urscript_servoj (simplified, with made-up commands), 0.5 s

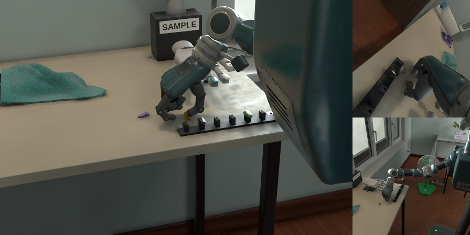R joints 47 5 -47 70 61 -76 -63, 563 121 4, 17 -1 -99, -18 98 -4, 13, tips 17 27 107, 17 67 108, 7 43 74, -10 40 66, -21 39 60. Torso joints 642. Base. Camera -444 301 534, 88 -15 -46, -17 -98 -2
servoj([0.8160, 0.0844, -0.8212, 1.2195, 1.0657, -1.3204, -1.0931])
rq_move(220)
set_thumb([0.017, 0.027, 0.107])
set_index([0.017, 0.067, 0.108])
set_middle([0.007, 0.043, 0.074])
set_ring([-0.010, 0.040, 0.066])
set_little([-0.021, 0.039, 0.060])
set_torso([0.642])
set_base([0.000, 0.000, 0.0000])

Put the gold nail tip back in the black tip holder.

servoj([0.8117, 0.0874, -0.8214, 1.2173, 1.0662, -1.3164, -1.0989])
rq_move(221)
set_ring([-0.010, 0.041, 0.065])
set_little([-0.021, 0.039, 0.059])
